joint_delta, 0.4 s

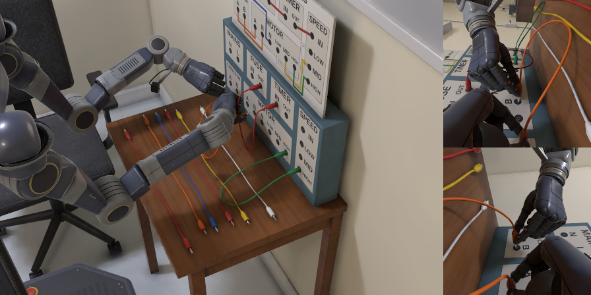R joints -28 37 21 66 41 -53 -109, 657 61 75, 75 19 -64, -2 97 26, 0, tips 12 36 125, 16 58 126, 6 45 63, -10 43 56, -22 42 50. L joints 11 34 5 68 61 -73 -120, 656 168 76, 75 -18 -64, 1 97 -26, 1, tips 16 -35 124, 16 -58 126, 7 -45 62, -11 -43 56, -22 -42 51. Torso joints 527. Base. Camera 137 -1064 1120, 27 67 -69, 91 -41 -3

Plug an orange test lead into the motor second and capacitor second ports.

R482487503508467568531499t503513496i502488496r500500500l500500500 L520542504424532466431499t501489497i501510497m500500500r500500500l501501501
